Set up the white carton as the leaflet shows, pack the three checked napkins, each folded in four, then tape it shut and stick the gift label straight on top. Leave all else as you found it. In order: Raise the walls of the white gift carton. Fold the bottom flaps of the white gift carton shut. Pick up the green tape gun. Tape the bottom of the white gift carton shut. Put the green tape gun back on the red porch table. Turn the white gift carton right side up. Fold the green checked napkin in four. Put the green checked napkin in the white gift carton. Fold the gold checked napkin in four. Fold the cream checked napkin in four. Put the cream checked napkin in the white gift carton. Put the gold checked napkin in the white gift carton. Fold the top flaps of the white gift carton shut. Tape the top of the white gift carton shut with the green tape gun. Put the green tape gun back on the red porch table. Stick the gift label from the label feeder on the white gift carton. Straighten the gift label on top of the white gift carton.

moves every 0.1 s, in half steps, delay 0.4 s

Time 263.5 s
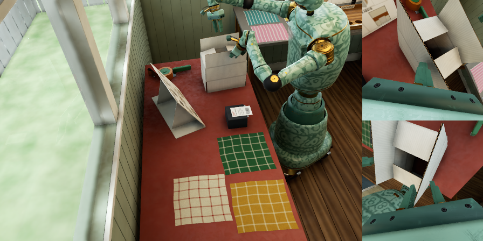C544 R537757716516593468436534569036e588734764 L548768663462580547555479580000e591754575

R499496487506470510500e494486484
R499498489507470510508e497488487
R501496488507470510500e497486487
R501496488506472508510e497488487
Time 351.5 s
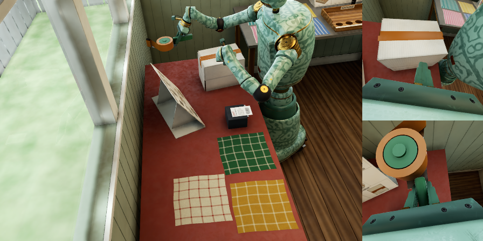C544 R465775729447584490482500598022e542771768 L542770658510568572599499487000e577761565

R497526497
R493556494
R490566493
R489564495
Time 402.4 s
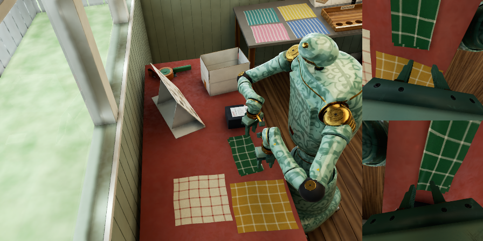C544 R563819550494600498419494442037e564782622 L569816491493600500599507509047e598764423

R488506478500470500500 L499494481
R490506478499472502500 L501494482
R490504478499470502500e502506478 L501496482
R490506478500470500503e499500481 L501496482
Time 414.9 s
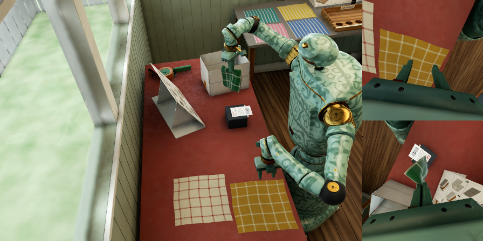C544 R542751606500600499435499424002e579719663 L567809472500600500600500509050e611755414

R483498576500522500500e528502518
R481498576500524500500e527500516
R481498576502524501500
R483498574502522501500
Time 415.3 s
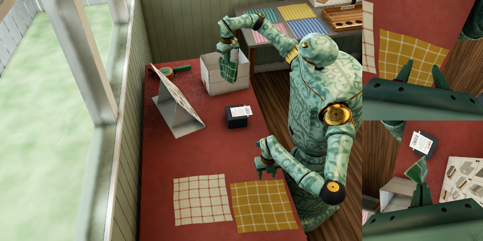C544 R539750622500600499423500437002e587720669 L567809472501600500600499509050e611755414

R481498574500522500500
R481498576502522501500
R483500576504518501500e512494503
R482500578506516502500e508496502
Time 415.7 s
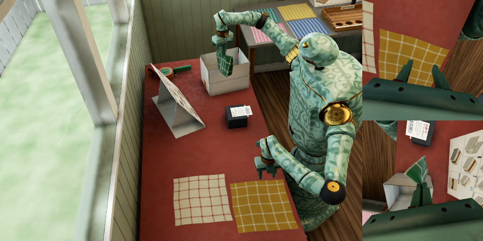C544 R535750639500600499413500451002e593720673 L568809472500600500600499509050e611755414

R482498578508516502500
R482500578508514502500
R482502578507514504500
R482502570508512502500
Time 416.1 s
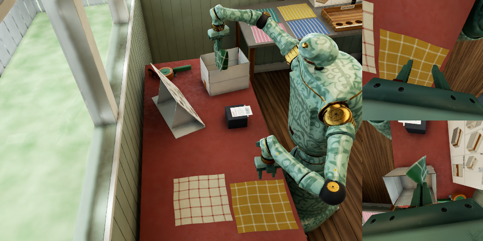C544 R531750656500600500406500465002e595721675 L568809472500600500600500509050e611755414

R489500545506508502500
hold
hold
hold
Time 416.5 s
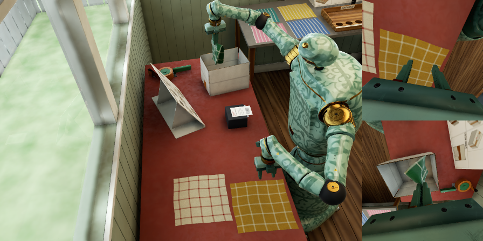C544 R527750674499600505403500476002e595722675 L568809472500600500600500509050e611755414

hold
hold
R500498500
R498496499
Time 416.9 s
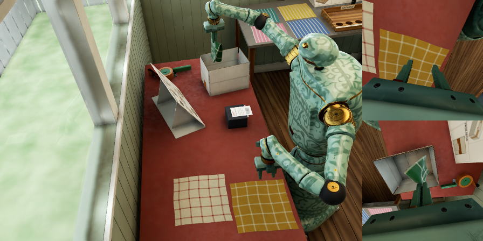C544 R526750677499600506402500478002e594722674 L568809472500600500600500509050e611755414

hold
hold
hold
hold
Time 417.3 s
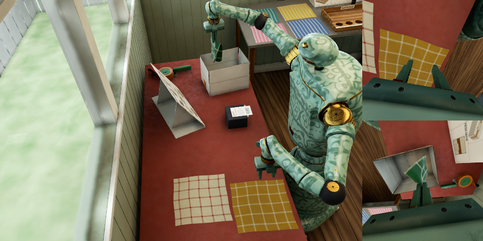C544 R526750677499600507402500478002e594722674 L568809472500600500600500509050e611755414

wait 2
R501528498
R499556498
R498566499
R498562499
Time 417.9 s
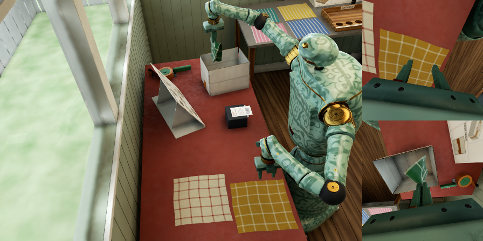C544 R525750677499600507402500478002e593722674 L568809472500600500600500509050e611755414

R498562499
R498564499
R498564499
R498562499
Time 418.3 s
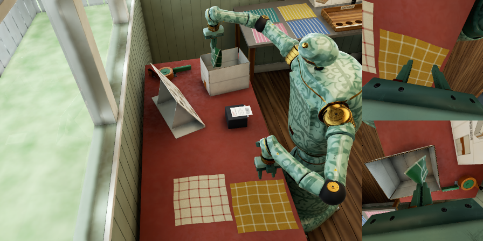C544 R525762677499600507402500478002e595727676 L568809472501600500600499509050e611755414

R494550498
R491540495
R487536494502500501500
R487534496
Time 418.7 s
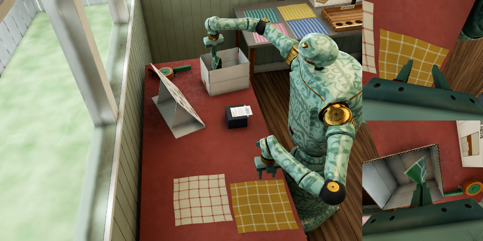C544 R524776677499600506402501478002e596732677 L568809472500600500600500509050e611755414

R486536498
R488536499
R487536496499500502500
R488534497e491502495
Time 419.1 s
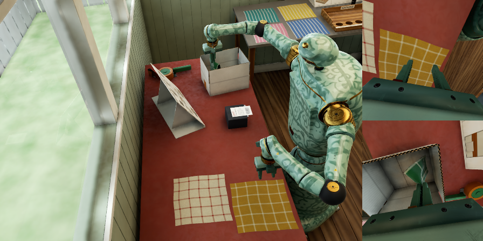C544 R522786676499600507402501478002e595735677 L568809472500600500600500509050e611755414

R499528498499500502500
R508520500501500504500
R512518503498500506500
R512516503498500506500
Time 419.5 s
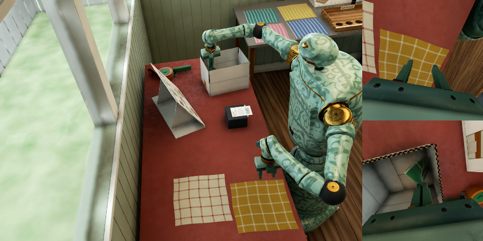C544 R519794675499600507402500478002e592737676 L568809472500600500600500509050e611755414

R512518501498500506500
R512518503
R513518504499500504500
R516518502498500506500
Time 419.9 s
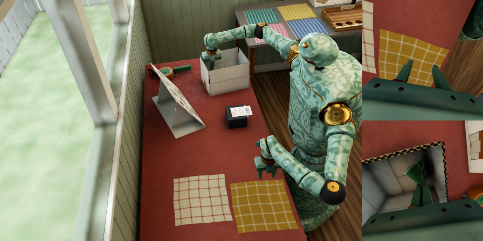C544 R520799675496600506402497478002e594738677 L568809472501600500600499509050e611755414

R518518503498500508500
R517518505498500506500
R516518502498500506500
R516518502500500506500
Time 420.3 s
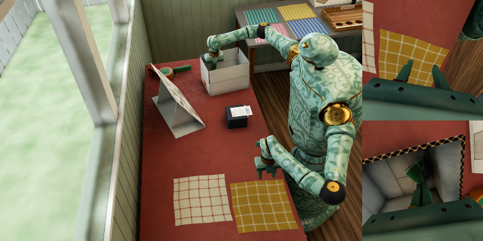C544 R523803676492600505403494478002e598739678 L568809472501600500600499509050e611755414

R517518505498500506500
R517520505498500506500
R517520505
R518518503499500504500
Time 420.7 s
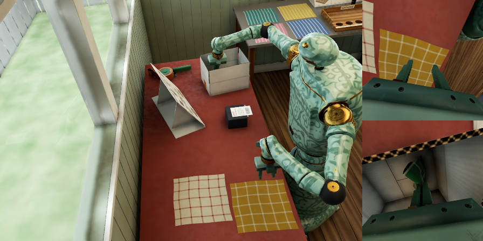C544 R526808677487599504403489478002e604740681 L568809472500600500600499509050e611755414

R518520503498502506500
R518520503
R517520505499500504500
R518520503499500504500
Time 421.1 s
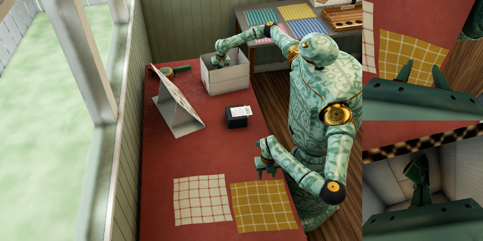C544 R530812678484599504404485478002e609741682 L568809472500600500600500509050e611755414

R518520503499500504500
R517518505498500506500
R517518505
R517518505501500502500
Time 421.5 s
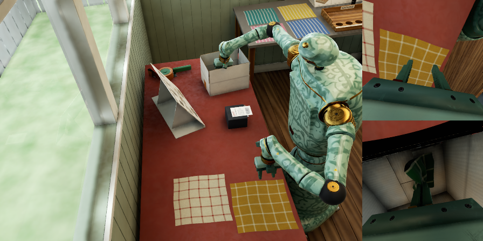C544 R534817678481598503404482479002e613742683 L568809472500600500600500509050e611755414

R518516503
R518516503499500502500
R519516505
R519516505499500502500
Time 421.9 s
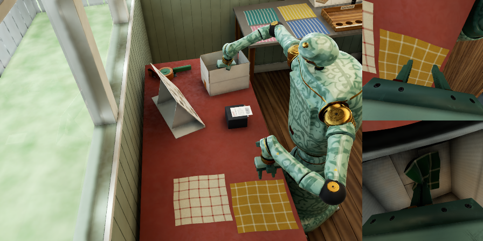C544 R538821679478598502405479479002e617742684 L568809472500600500600500509050e611755414

R518516503
R518516503499500502500
R517516505
R518514503499500502500
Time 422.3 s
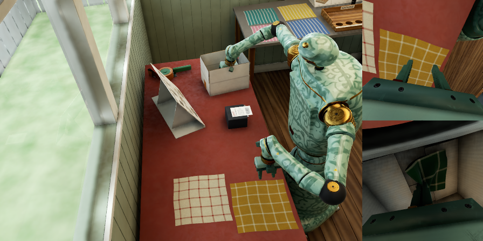C544 R542825680477597502405478479002e620742684 L568809472500600500600500509050e611755414

R512508501
hold
hold
hold
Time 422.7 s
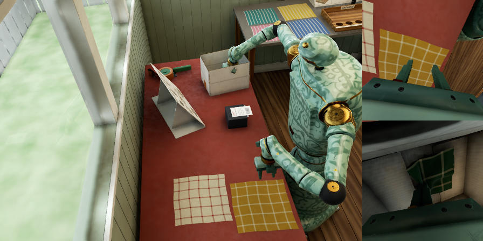C544 R546829681476597502405477479002e623742684 L568809472500600500600500509050e611755414

hold
R499500502
hold
R502500501
R502500501
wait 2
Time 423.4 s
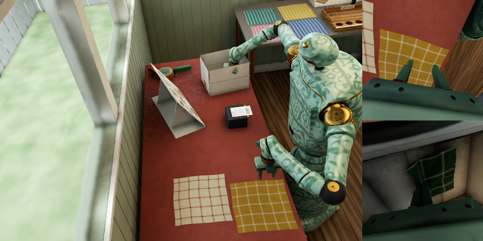C544 R546829681475597502405476479002e624742684 L568809472500600500600500509050e611755414

hold
R504496501501500496509
R510494503502500492521
R510492501503500488500
R510490501501500488503
R510484503501500488500
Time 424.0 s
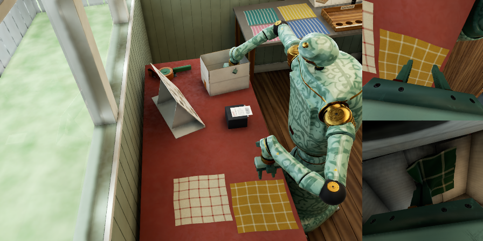C544 R547829681476597502405477479004e624742684 L568809472500600500600500509050e611755414

R510476501503500488503
R510470501503500488500
R508468500501500490500
R502456501500500492500
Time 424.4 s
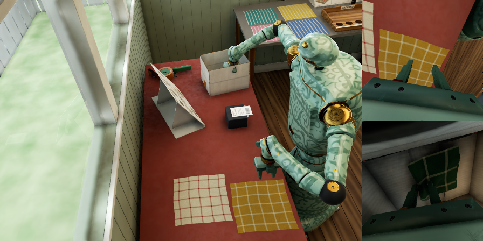C544 R549827682484599503404485478026e623742684 L568809472500600500600500509050e611755414

R498442499501500496503
R497436497501500496500e506502500
R495436496e500502500
R492436498499500496500e496498499
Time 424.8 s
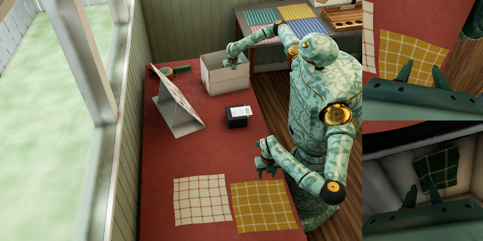C544 R551821682491599505403493478029e623741684 L568809472500600500600500509050e611755414

R494434498499498496503e494496500
R496432499e494496500
R499430498501500496500e492496500
R499428498e488496499
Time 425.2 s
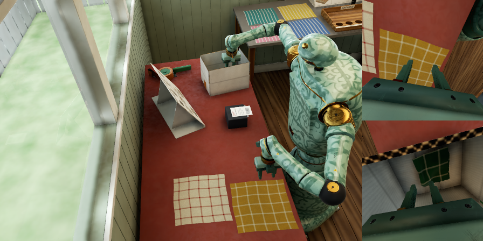C544 R549806682494600506403495478032e625741684 L567809472500600500600500509050e611755414

R499428498501500496504
R499428498499500496500
R500432492
R504456470499502498500
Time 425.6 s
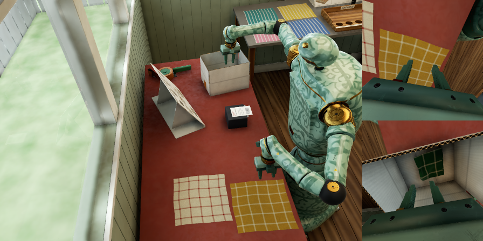C544 R548791681496600506403498478035e623740684 L568809472500600500600499509050e611755414

R507482446497504497503
R508492436497506497500
R508494434494506498500
R510494434494504498500
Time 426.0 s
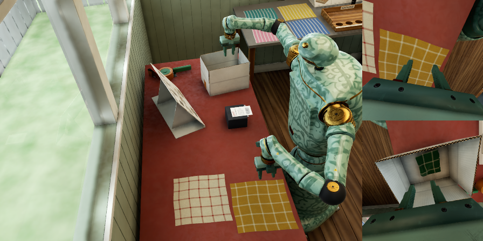C544 R548776680497600506402499478039e620739684 L568809472501600500600499509050e611755414

R510494434494504498503
R510494434494506498500
R509496432494506498500
R510504428
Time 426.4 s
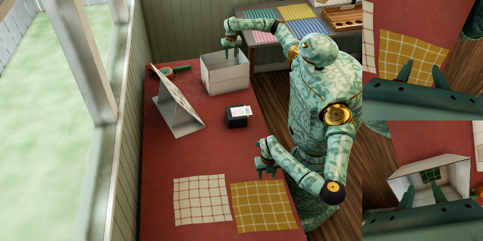C544 R550774666499600504402499482042e618738684 L568809472501600500600499509050e611755414

R512514422499502498500
R515520419
R515520419498502499503
R512520420498504499500e459494490
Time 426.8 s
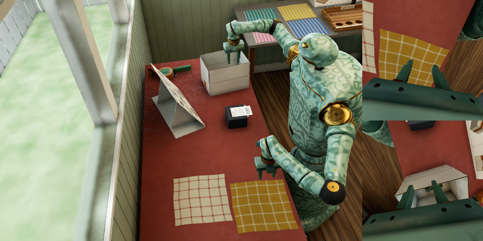C544 R552773651499600500401499486045e615738683 L568809472500600500600500509050e611755414

R512520420500504500500e454492485
R513518418e449494481
R515520419498502499500
R514520421
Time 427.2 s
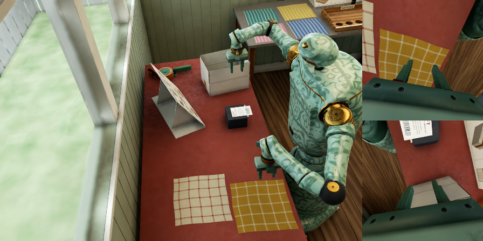C544 R555777633500600500401500488048e608738682 L568809472500600500600500509050e611755414

R512520420498502499500
R506518419500502500500
R502518420
R502520420
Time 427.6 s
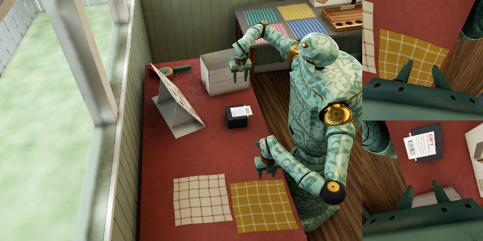C544 R557782615500600500401500490048e596737677 L568809472501600500600499509050e611755414

R502520420
R501518417
R500518419
R501520421
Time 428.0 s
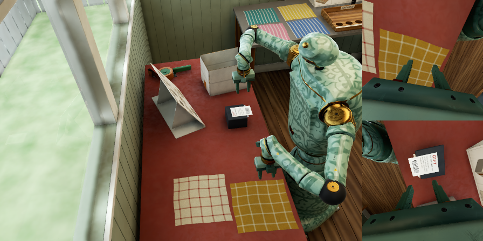C544 R559786597500600501400500491048e581736668 L568809472501600500600499509050e611755414

R500520421
R500520419500502500500
R501518423
R500510454
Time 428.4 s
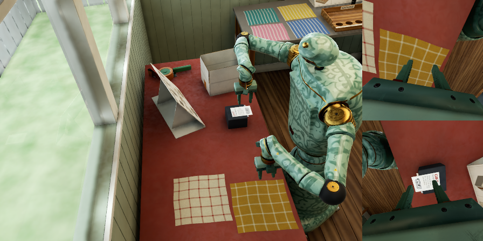C544 R559791579500600501400500491048e566737653 L568809472500600500600500509050e611755414

R499502487
hold
hold
hold
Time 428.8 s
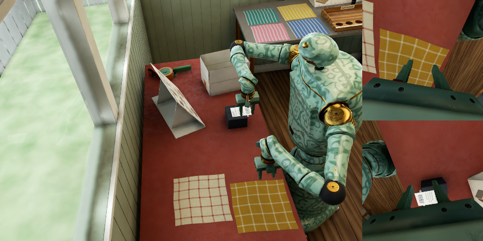C544 R559795562500600501400500491048e556738636 L567809472501600500600499509050e611755414

B501505500
B503515498
B505525497
B506534497
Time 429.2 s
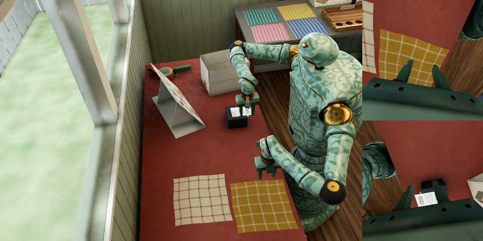C544 R559795562500600500400500492048e556739634 L568809472500600500600500509050e611755414

B507542496
B509550495
B510554494
B511557494
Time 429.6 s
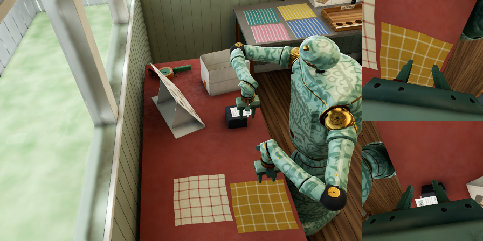C544 R558795554500600500400500492048e555739629 L566809464500600500600500508050e609755408

B511559494
B511559494
B510556494
B510552495
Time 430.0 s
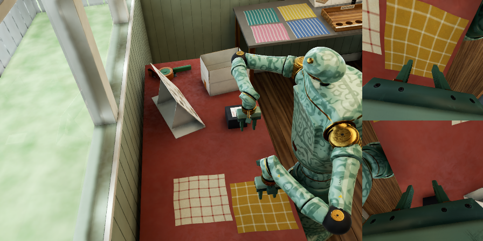C544 R556795533500600500400500494048e555739608 L563809443500600500600500506050e605755387

B509547495
B507538496
B505530497
B503519498
